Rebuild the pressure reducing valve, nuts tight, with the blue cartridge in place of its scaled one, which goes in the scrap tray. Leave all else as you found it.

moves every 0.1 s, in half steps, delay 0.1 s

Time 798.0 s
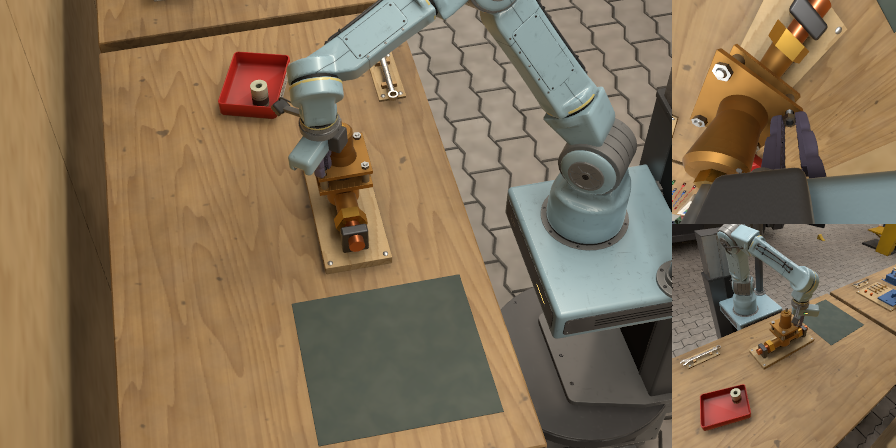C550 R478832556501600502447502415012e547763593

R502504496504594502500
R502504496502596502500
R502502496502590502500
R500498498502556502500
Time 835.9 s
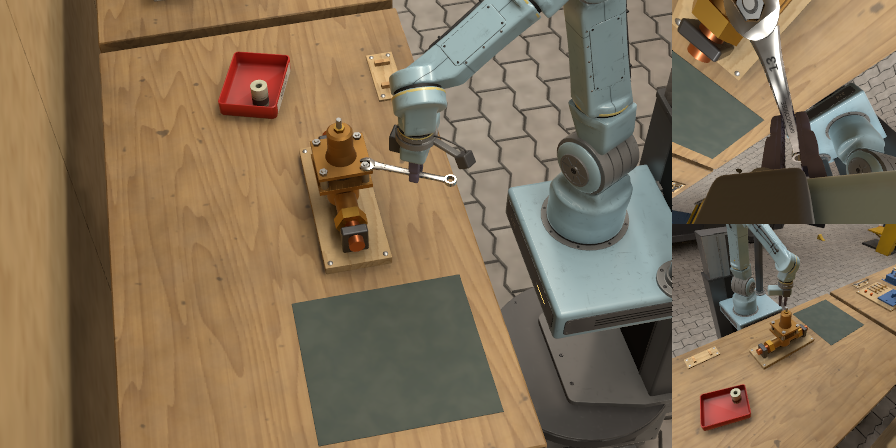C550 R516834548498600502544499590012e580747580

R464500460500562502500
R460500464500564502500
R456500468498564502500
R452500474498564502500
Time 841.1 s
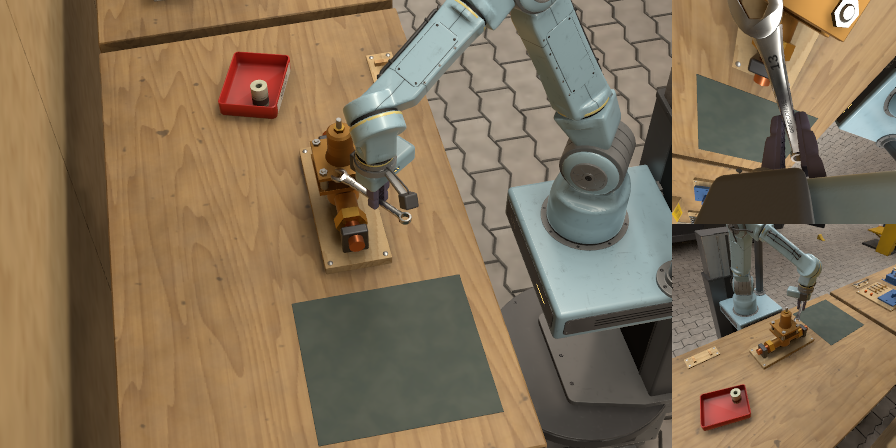C550 R499833535499600501569500572012e561754581

hold
R494502504
R488504508
R484506508
R484504506
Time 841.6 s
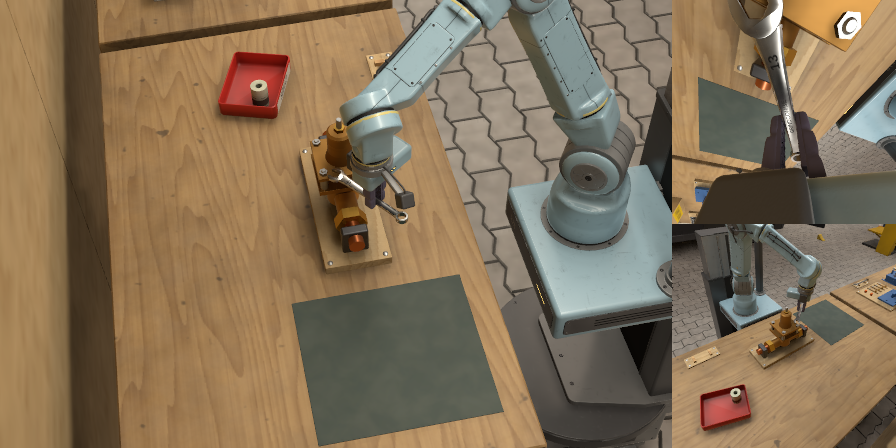C550 R497834536499600501569500573012e559755582

R484502508
R486500510
R484500510
R478500514
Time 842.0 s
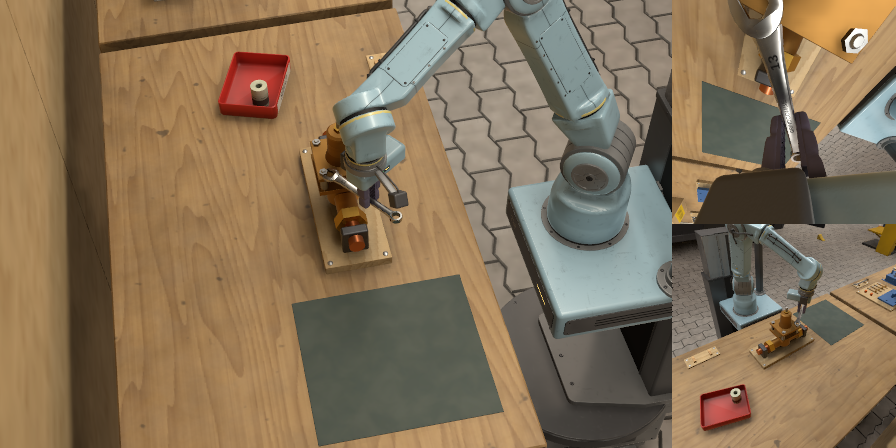C550 R495834537500600501569500572012e557756583

Re490508510
hold
hold
hold
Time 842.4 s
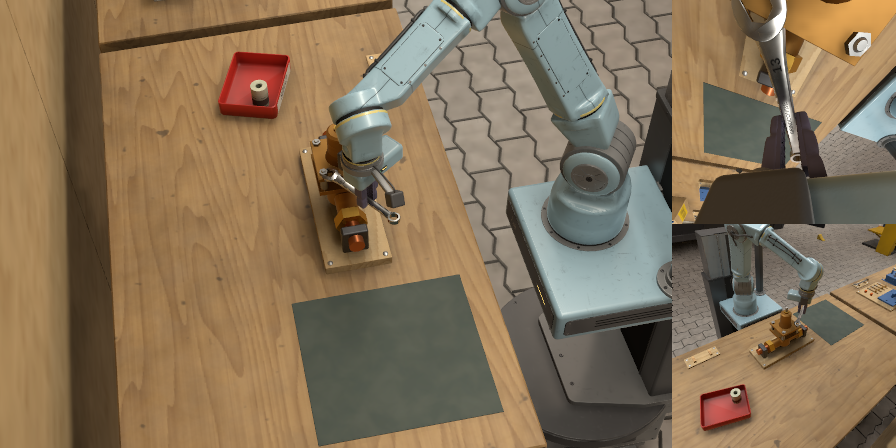C550 R495834537500600500570500572012e556756584

R494500508
R504498504
R514496498
R520494492
R520496490
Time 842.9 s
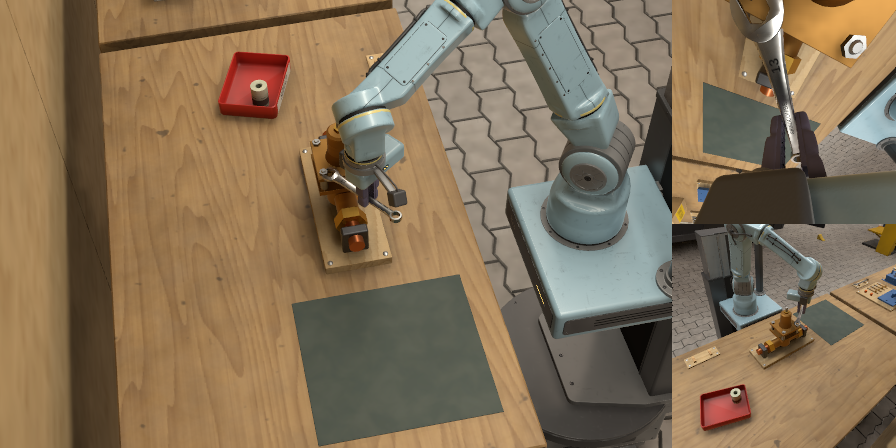C550 R495834538498600501568500573012e558755583

hold
hold
hold
R516488498
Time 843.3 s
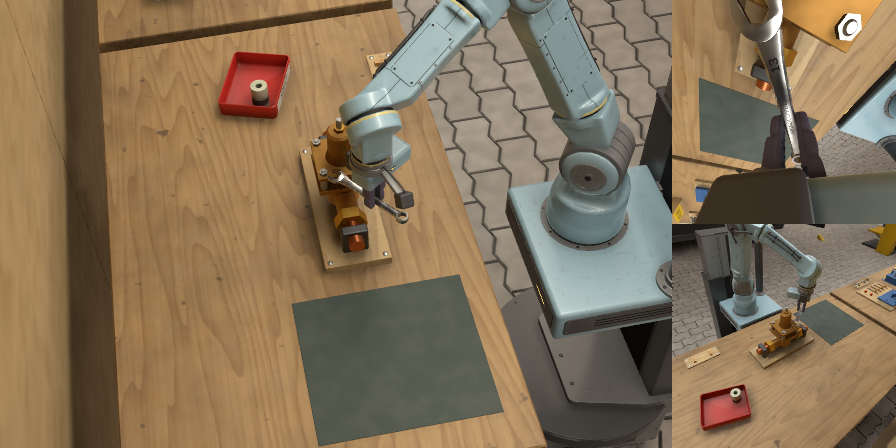C550 R498833536499600501569500572012e559755582

R532480496502500502500
R538484496
R528496496502502500500
R518502498
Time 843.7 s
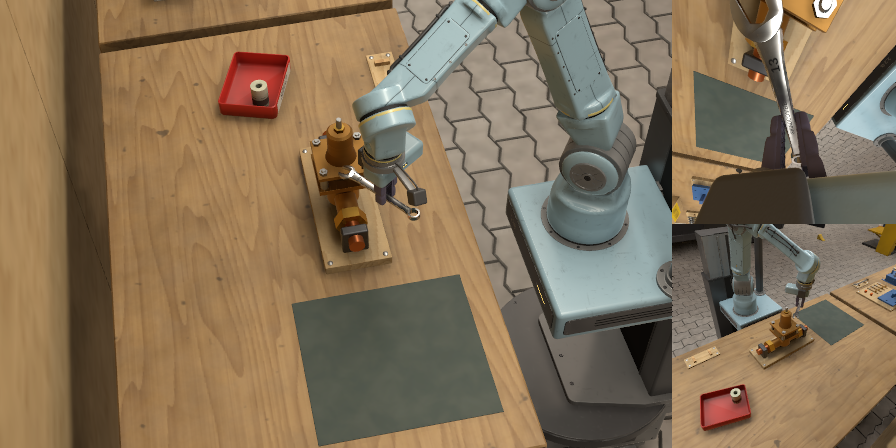C550 R504831535498600502569500572012e567751580

R512500498
R506500500500500502500
hold
hold
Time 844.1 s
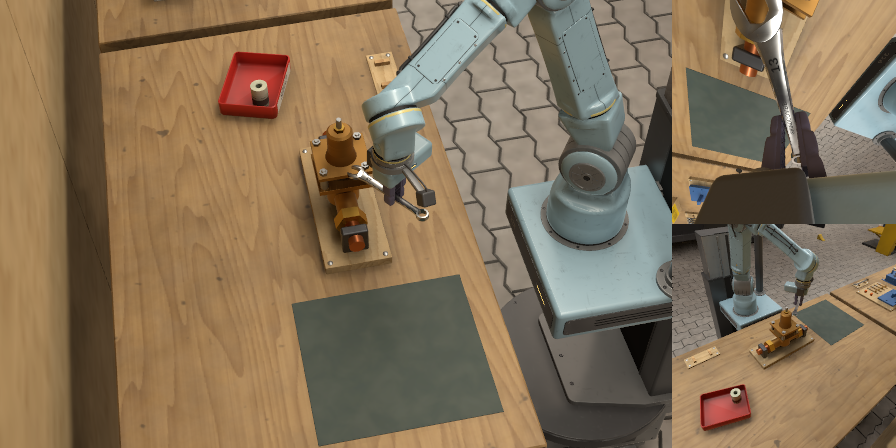C550 R506831535497600503570500572012e569751579

hold
R478498494500508500500
R458498490500516500500
R454506490500518500500
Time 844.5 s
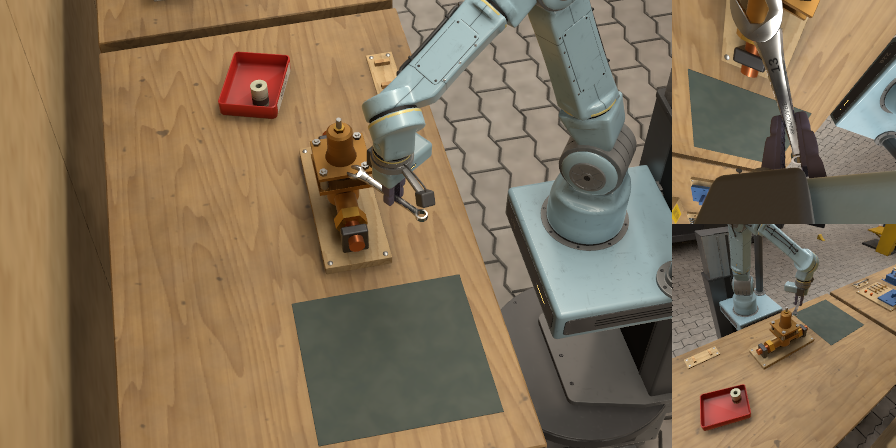C550 R503831534497600503573500569012e564752580

R468510492500514500500
R478508494500508500500
R486506498500504500500e482508506
R494502500
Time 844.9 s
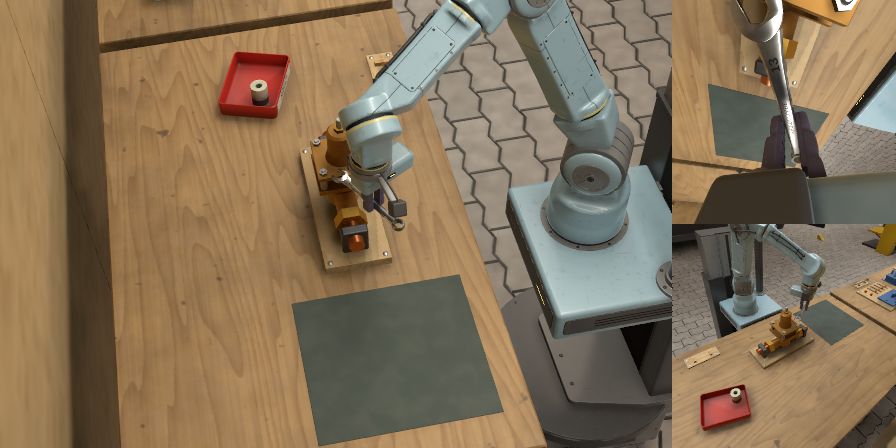C550 R497832533498600503578500562012e558755580

R498500500500502500500
R500500498
hold
R498500500
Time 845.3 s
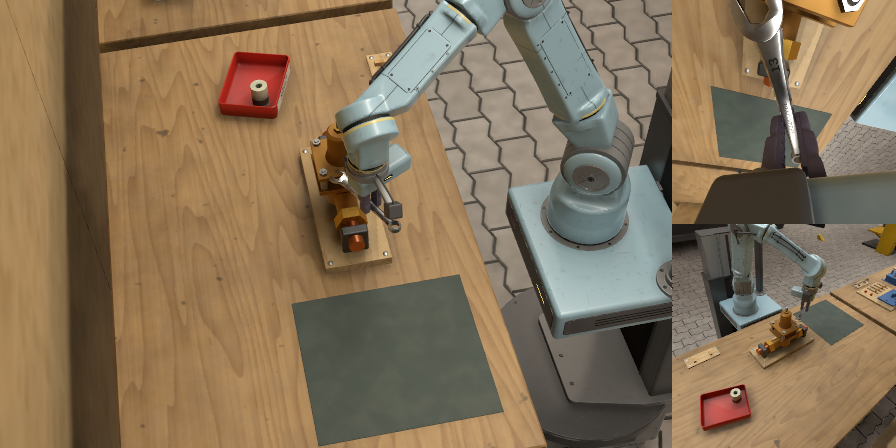C550 R496833533498600503579500561012e557755580

hold
hold
hold
R494502504
R488504508
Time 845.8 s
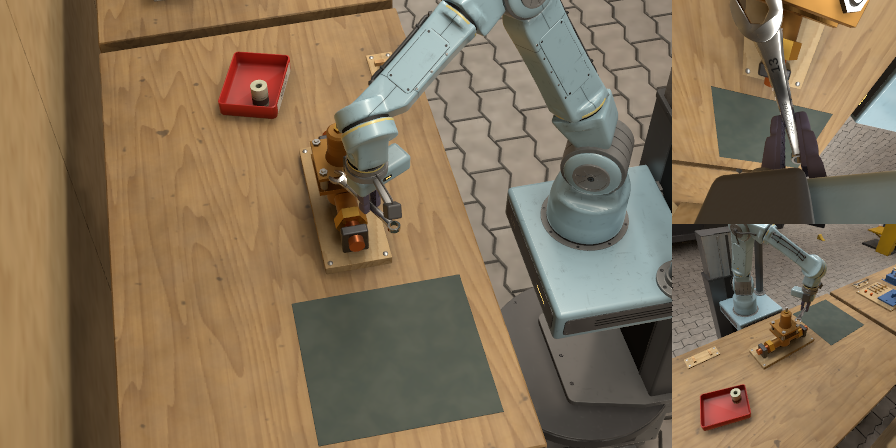C550 R496833533498600503579500561012e556756580

R486504510
R486502510
R486502510
R486502510
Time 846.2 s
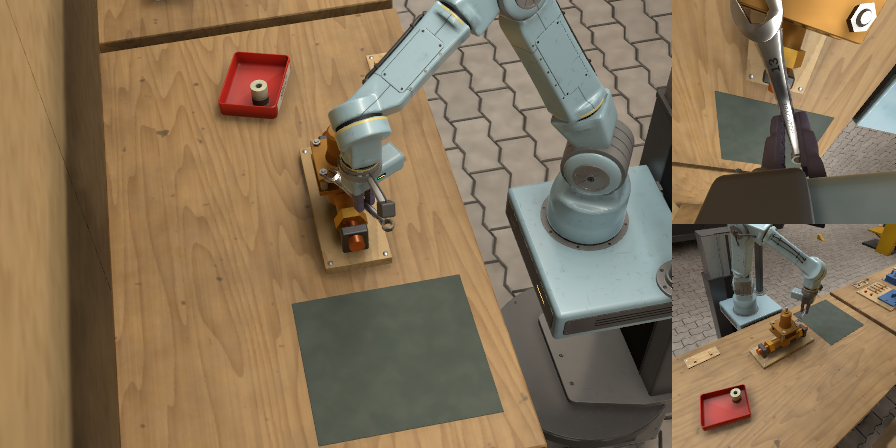C550 R493834535498600503579500561012e554757581

R486500510
R488500508
R494500506
hold
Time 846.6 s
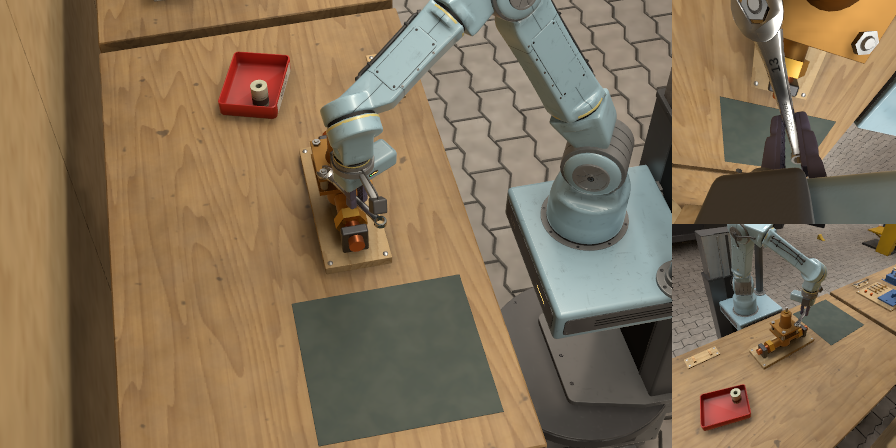C550 R490834537498600503579500561012e553757582

hold
R480500492502526502500
R462500482502552502500
R454500482502562502500e460522480
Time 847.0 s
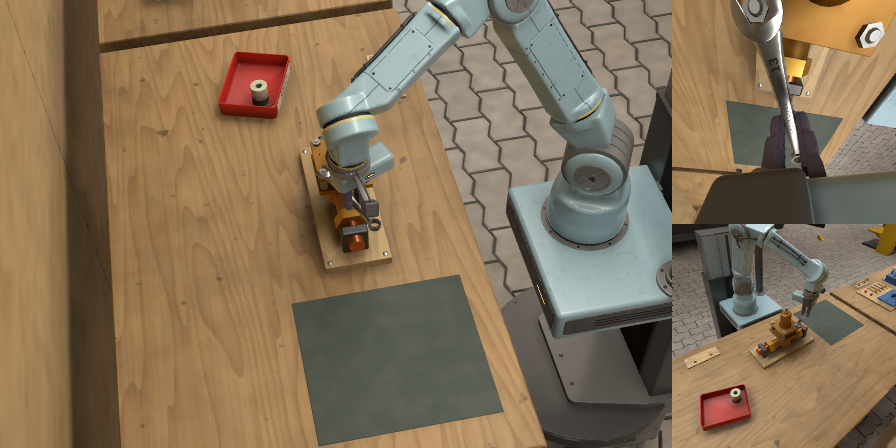C550 R486834535499600504589499545012e550759579

R452500488500562502500e460524484
R450500494500562502500
R448500498500562502500
R448500504500562502500
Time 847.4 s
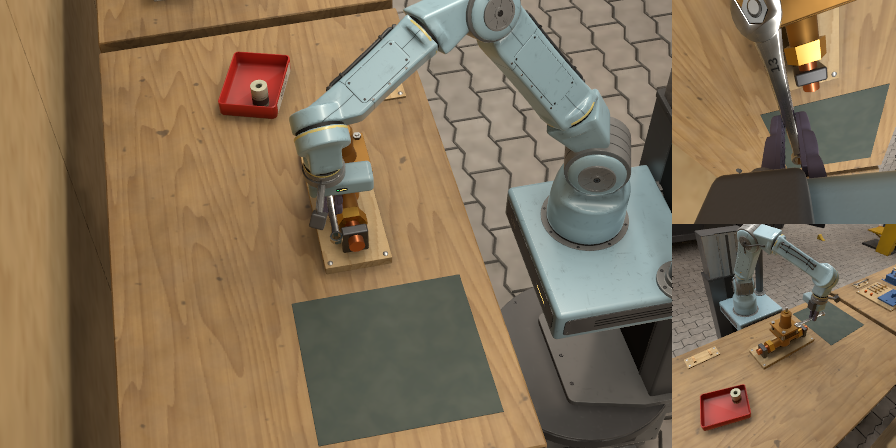C550 R478834533500600505600499506012e544763576

R448500510500564502500
R450500516500564502500
R450500520500564504500
R452502528500566504500e474520502
